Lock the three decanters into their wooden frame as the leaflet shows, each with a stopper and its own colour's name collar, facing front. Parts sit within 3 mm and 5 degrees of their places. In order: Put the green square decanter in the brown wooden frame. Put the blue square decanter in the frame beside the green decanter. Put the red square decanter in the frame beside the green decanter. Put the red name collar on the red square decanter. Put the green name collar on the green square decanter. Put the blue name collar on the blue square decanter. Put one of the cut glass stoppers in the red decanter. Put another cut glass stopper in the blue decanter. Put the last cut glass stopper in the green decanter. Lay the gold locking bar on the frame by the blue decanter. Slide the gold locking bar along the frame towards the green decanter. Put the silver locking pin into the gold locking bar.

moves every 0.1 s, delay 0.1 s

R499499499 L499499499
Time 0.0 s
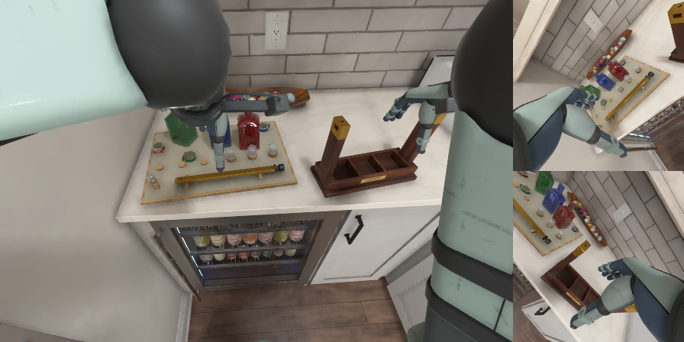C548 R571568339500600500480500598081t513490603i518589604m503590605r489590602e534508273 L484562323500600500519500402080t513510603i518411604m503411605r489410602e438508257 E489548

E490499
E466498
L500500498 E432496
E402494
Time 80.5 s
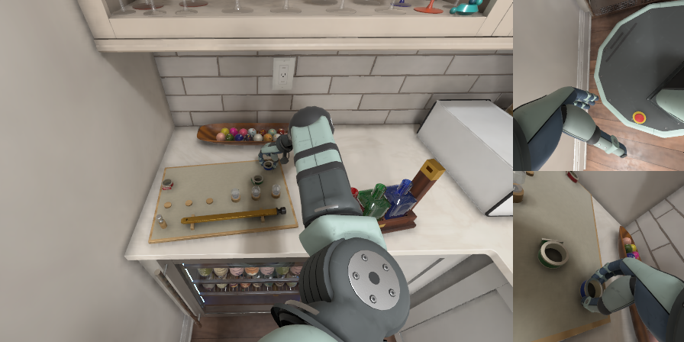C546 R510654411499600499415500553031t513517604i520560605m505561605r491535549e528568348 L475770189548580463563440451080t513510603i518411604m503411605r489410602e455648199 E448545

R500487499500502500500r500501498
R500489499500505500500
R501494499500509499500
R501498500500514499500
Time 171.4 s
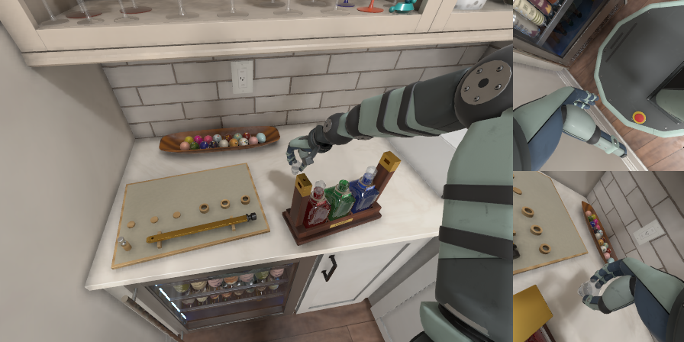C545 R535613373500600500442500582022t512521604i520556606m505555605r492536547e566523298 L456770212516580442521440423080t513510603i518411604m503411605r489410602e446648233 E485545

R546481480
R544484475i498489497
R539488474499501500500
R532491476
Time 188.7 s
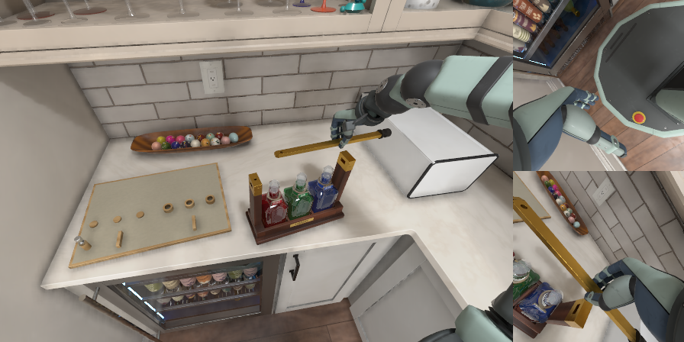C545 R553593372499600500469500595013t512526604i517551606m504551605r490550603e586523286 L454770212516580442522440423080t513510603i518411604m503411605r489410602e446648232 E485545

B496487500
hold
hold
hold
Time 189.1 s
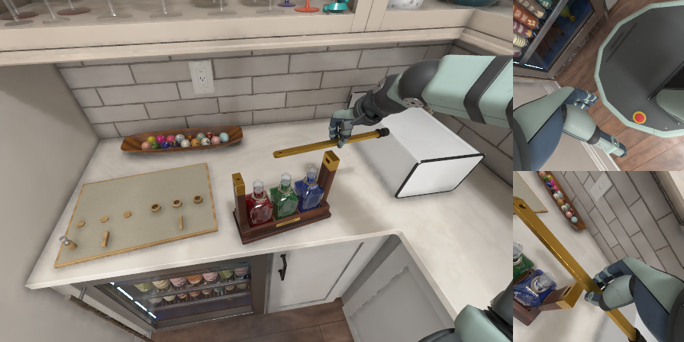C545 R552593372500600500469500595013t512526604i517551606m504551605r490550603e585523286 L455770212516580442522440423080t513510603i518411604m503411605r489410602e444648232 E485545

hold
hold
Rt501523490r500494498
hold
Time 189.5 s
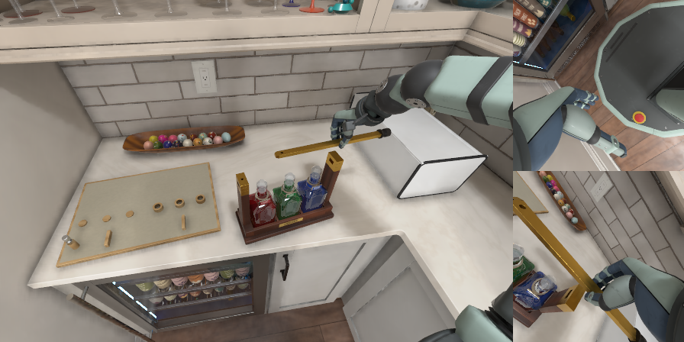C545 R554593372500600500469500595013t512526604i517551606m504551605r490550603e587523286 L456770212516580442522440423080t513510603i518411604m503411605r489410602e446648232 E485545

hold
R503497500
R511498503
R524498507500499500500
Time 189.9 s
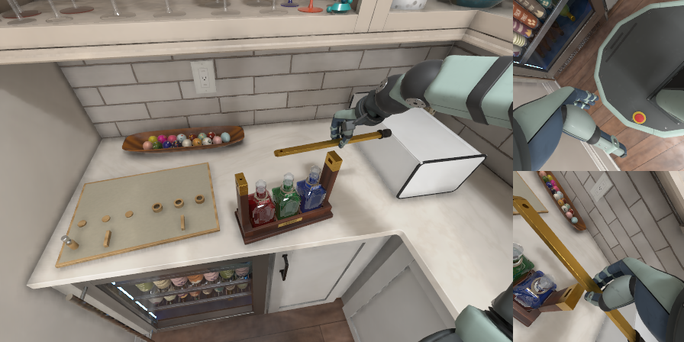C545 R555593372500600500469500595013t512526604i517551606m504551605r489550603e588524286 L456770212516580442521440423080t513510603i518411604m503411605r489410602e446648232 E485545

R534499511
R542500513500499500500
R547502514
R550503513
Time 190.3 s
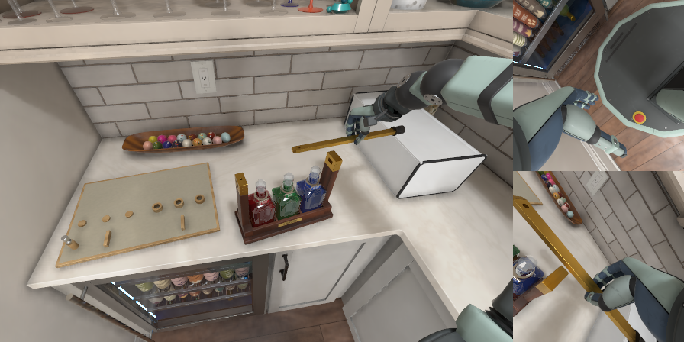C545 R571593378500600500468500595013t512526604i517551606m504551605r489550603e591528287 L455770212516580442522440423080t513510603i518411604m503411605r489410602e446648232 E485545

R549505512500501500500
R547509510
R542513508500501499500 L500500499
R532518506
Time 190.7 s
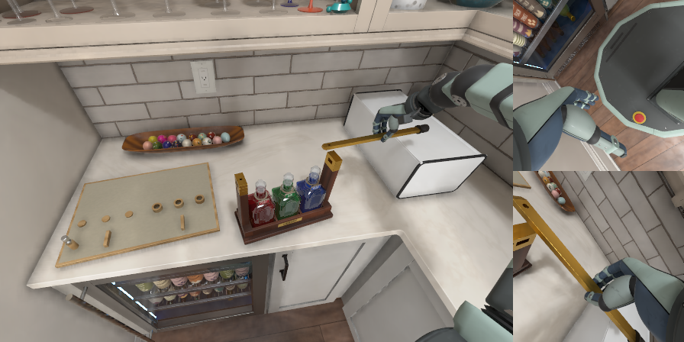C545 R592597384500600500468500595013t512526604i517551606m504551605r489550603e594536292 L455770212516580442522440423080t513510603i518411604m503411605r489410602e445648232 E485545

R520520504501499499500t500523491m499496498r501494497
R510516502
R503509500500499500500
R500502498500499500500
